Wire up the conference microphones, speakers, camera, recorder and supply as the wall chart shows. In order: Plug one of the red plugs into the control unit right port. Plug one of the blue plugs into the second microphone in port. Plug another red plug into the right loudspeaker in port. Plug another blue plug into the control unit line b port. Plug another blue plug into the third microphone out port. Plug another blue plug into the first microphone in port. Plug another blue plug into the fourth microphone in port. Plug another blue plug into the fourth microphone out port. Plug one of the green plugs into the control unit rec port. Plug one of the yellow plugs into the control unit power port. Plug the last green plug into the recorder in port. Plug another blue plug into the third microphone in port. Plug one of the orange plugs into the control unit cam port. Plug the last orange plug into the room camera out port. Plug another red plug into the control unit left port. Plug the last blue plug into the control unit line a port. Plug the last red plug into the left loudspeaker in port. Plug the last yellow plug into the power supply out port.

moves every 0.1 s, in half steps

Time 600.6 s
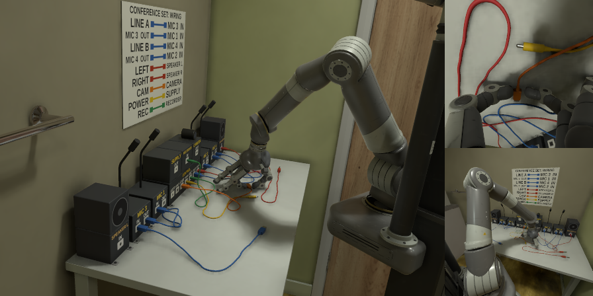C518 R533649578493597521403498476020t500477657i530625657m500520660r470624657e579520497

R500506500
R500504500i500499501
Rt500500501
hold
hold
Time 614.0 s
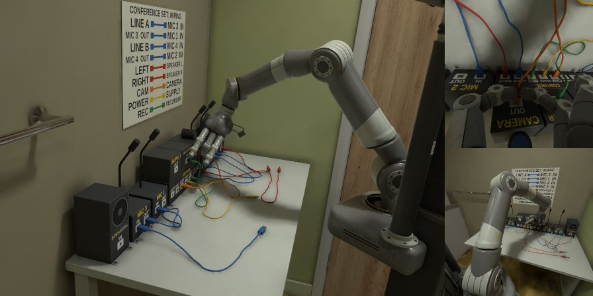C518 R489622587464593492480484403006t500485654i530615665m500514658r470617664e577523526

R494496501500500500500t500488504i500510492m500508502r500508493
R500496502t500488504m500502500
R502494500t500490504m500499500e499498494
R506486499
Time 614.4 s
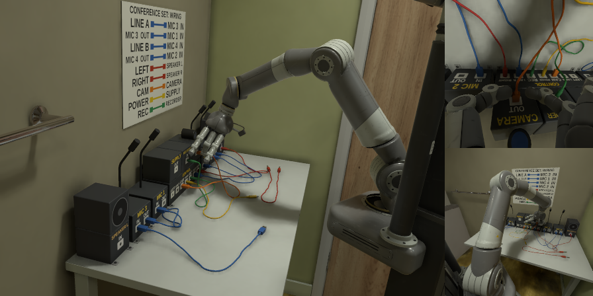C518 R490621587464593492480484403025t500474658i530625657m500522660r470624657e578522525

R512478498t500501500
R522470499500502500500t500505499
R531466498500504498500
R547470499500508498500
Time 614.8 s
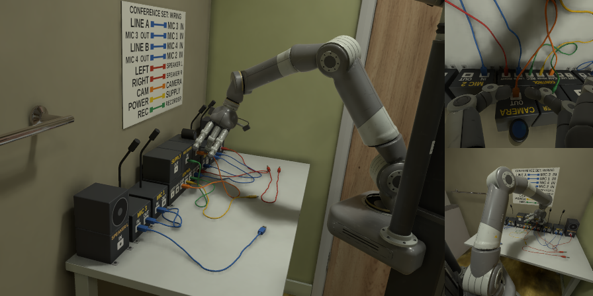C518 R494615587464593493478484404023t500475658i530625657m500521660r470624657e582518523

R562478505500516498500
R576490517501524496500t500501500
R585502525501528494500e541478482
R592512536501536492500
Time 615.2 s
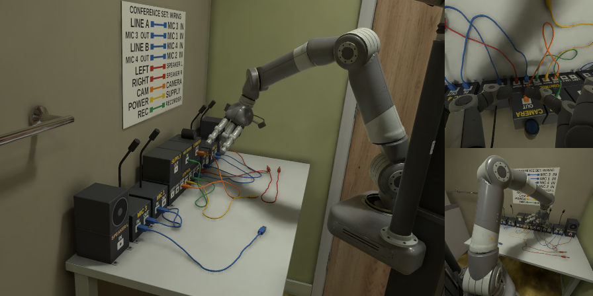C518 R511613590466594499462485409021t500477658i530625657m500521660r470624657e593512519

R593518542501542490500
R590522550501544490500
R589524554501546490500
R589524556499548490500e493502495
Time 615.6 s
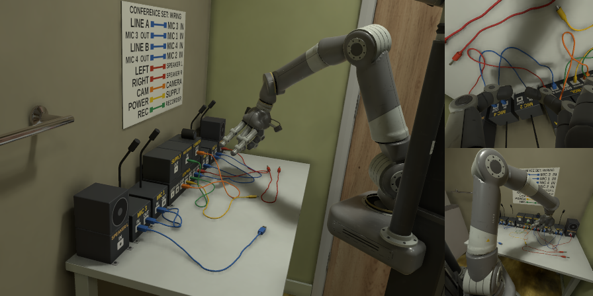C518 R532617601473596511433489427021t500477658i530625657m500521660r470624657e599510518

R586522557499548490500
R586524557500548488500
R588524558498548490500
R583526553497546491500e463518515
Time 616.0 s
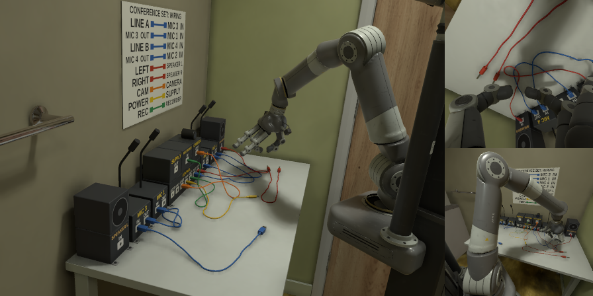C518 R552623614486598517410494457021t500477658i530625657m500521660r470624657e594512520

R576526548497540491500e457522516
R561528539497532493500e463522519
R548528531499526496500
R533524521499518496500
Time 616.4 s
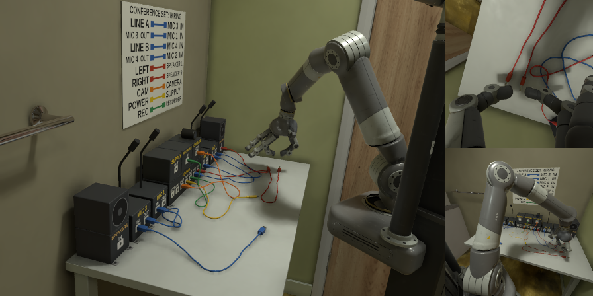C518 R566629623494598517402497483021t500477658i530625657m500521660r470624657e586516524

R519518511500508498500
R505512505500502498500
R502506500
R500502500500500500500
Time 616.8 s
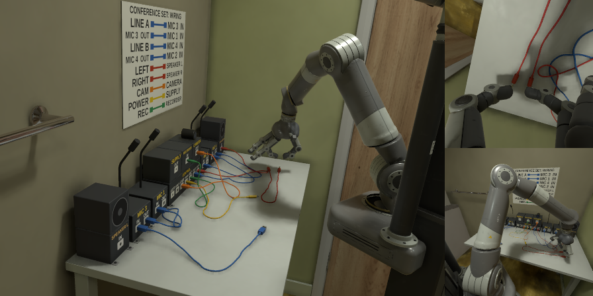C518 R569632624497599517401499487021t500477658i530625657m500521660r470624657e584518526

hold
hold
hold
R498502500
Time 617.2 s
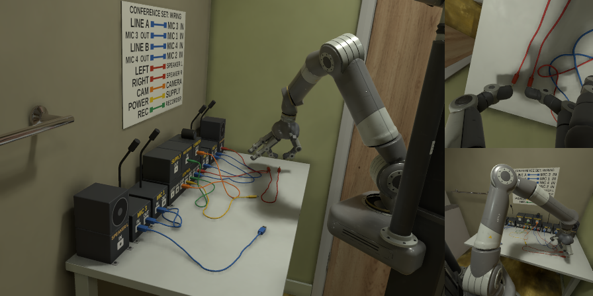C518 R569632624496599517401499487021t500477658i530625657m500521660r470624657e584518526

R500508500
R500518500
R500528500
R500538500502498500500
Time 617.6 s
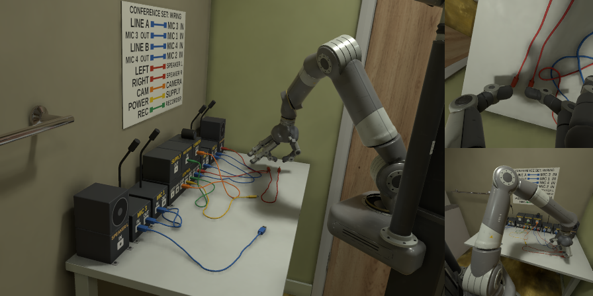C518 R568637624496599517401499486021t500477658i530625657m500521660r470624657e583519528

R502544500
R500542500e482514513
R500536502e484514514
R500530500e490510513
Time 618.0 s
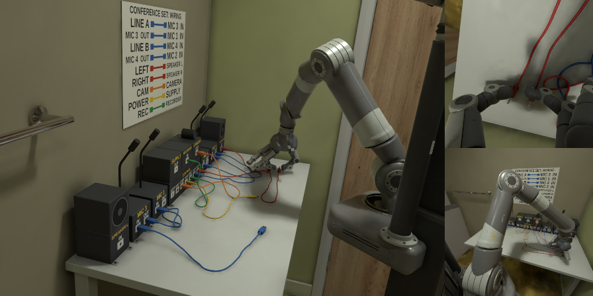C518 R568646625496598517401499486021t500477658i530625657m500521660r470624657e579522531

R502524500e493508509
R500518500e495506507
R500512500e497504506
R500506500e498502502
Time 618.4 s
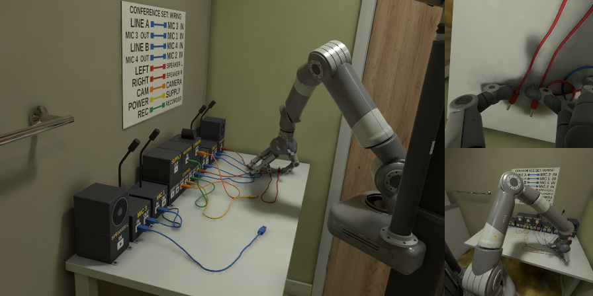C518 R569649625496598517401499486020t500477658i530625657m500521660r470624657e578524533

Re498502502
hold
hold
Rt500504500m500495500
hold
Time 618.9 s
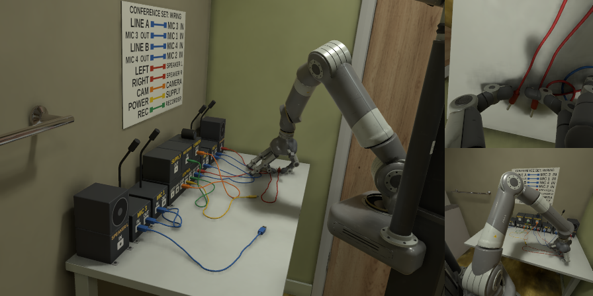C518 R569649625496598517401499486019t500478657i530625657m500520660r470624657e578524533

hold
Rt500503501m500496501
Rt500503501m500496501
Rm500496501
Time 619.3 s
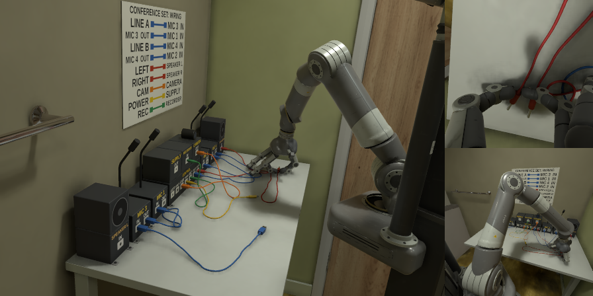C518 R569649625496598517401499486010t500482658i530625657m500515660r470624657e578524533

Rt500503500m500495500
Rt500499500m500499500
Rt500504498i500498502m500492496r500497502
Rt500508495i500495505m500486491r500493506
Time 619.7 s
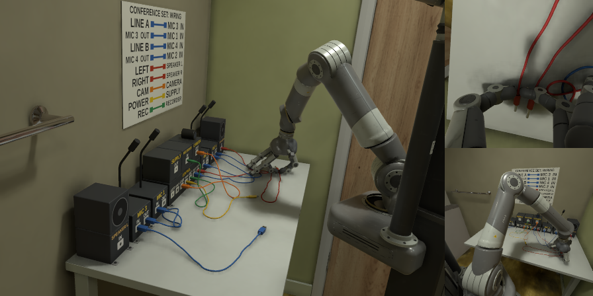C518 R569649625496598517401499486004t500484657i530625657m500511660r470624657e578524533

Rt500512494i500491508m500481488r500493506
Rr500492506
Rt500509495m500487493r500492506
Rt500507497i500491507m500490496r500492506
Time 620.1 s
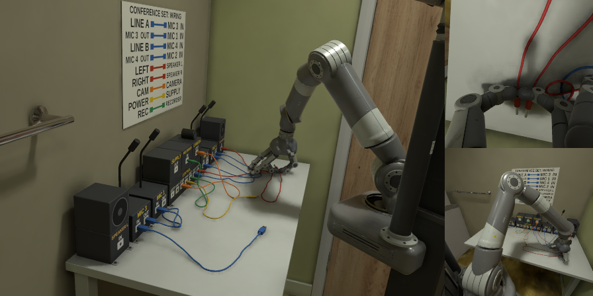C518 R568649625495598517401498486000t500486657i530622659m500508657r470615665e578523533

Rt500505498i500490508m500494498r500492505
Rt500503499i500493506m500497499
Ri500495504m500497499r500499501
Ri500497502r500503498
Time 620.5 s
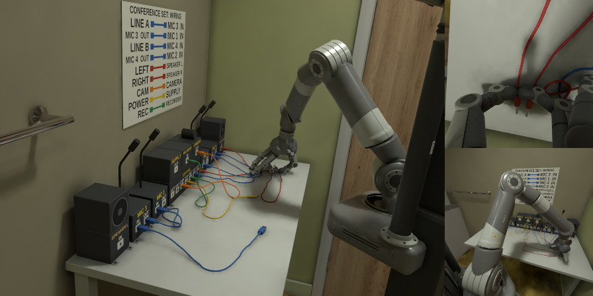C518 R568649625495598517401497486000t500485657i530621661m500508659r470610668e579523533

Ri500498502r500504497
Rr500504497
Ri500495504
R502500500i500497502
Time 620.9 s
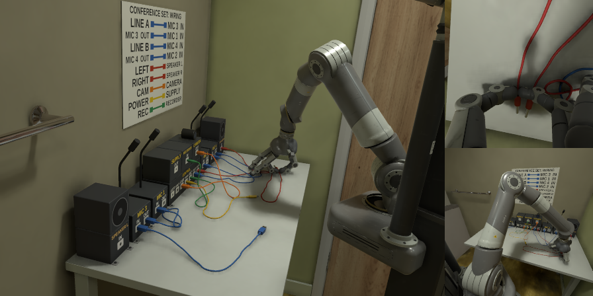C518 R568649625495598517401497486000t500486657i530622660m500509659r470614665e579523533

R502496500500498498500
R502490500i500496503
R500482500500496502500i500495504r500501500
R498476500499490506500
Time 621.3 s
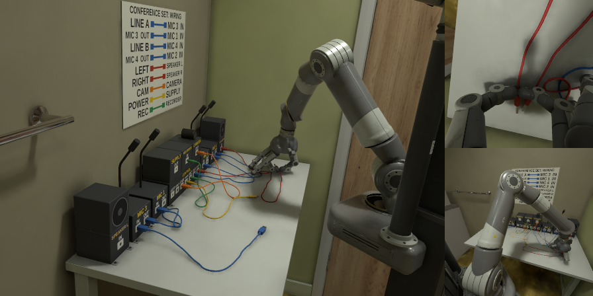C518 R568647625494598517401497484000t500486657i530618662m500509659r470616664e580522532

R502470500498484512500i500496503r500498501
R502466500495478518500i500496503r500499500
R502470500495478518500r500501499
R500480500496486512500r500499501
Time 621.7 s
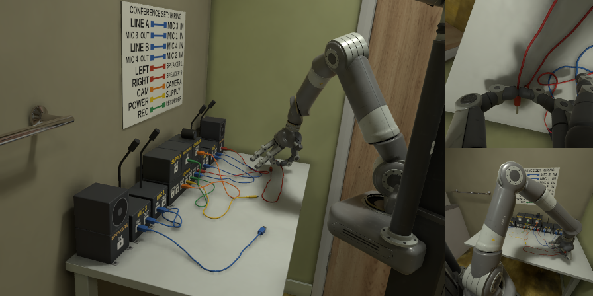C518 R568640625481597513406486470000t500486657i530614666m500509659r470615665e592516535

R498490500497492506500r500499501
Ri500501499
Ri500500499r500498501
Ri500499501r500498501
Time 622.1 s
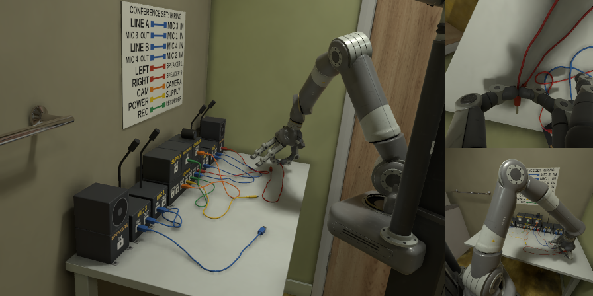C518 R568639624478597511407483466000t500486657i530613666m500509659r470613666e593516536

Ri500498501r500498501
Ri500499501
R500500500500496500500
R498498498500488500500i500501499r500501499
R496498497500478500500i500501499
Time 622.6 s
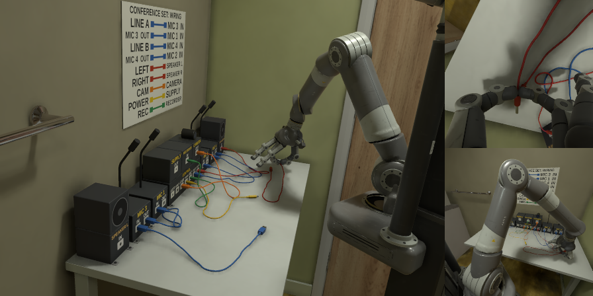C518 R568639624478597510409483463000t500486657i530612667m500509659r470611667e594516537

R494496497500464500500r500502499e504502513
R494496497500452500500i500502499r500502499
R491494495500440500500i500502499r500502499
R489494494500432502500i500502499r500502499
